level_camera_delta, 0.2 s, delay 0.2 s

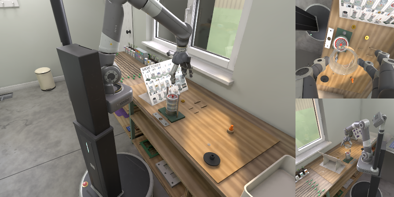R 198 481 1012, 1 100 0, 71 -1 71, 79, tips 0 -55 176, 30 95 176, 0 47 178, -30 95 176. Base. Camera 780, 0 53 85, 100 0 0

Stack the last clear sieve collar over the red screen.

R473559502500500502485t500515499i500500500m500478496r500500500 B500500500
